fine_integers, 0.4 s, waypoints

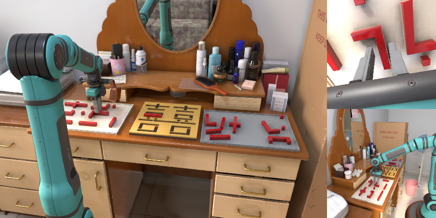R 617 68 40, 0 0 -100, 100 -6 0, 26. Camera -554 -416 696, 87 12 -48, 13 -99 -2
61655,6811,4027,-22828,-21529,29,2591

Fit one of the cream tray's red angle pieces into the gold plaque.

61643,6785,2786,-22840,-21534,32,2591
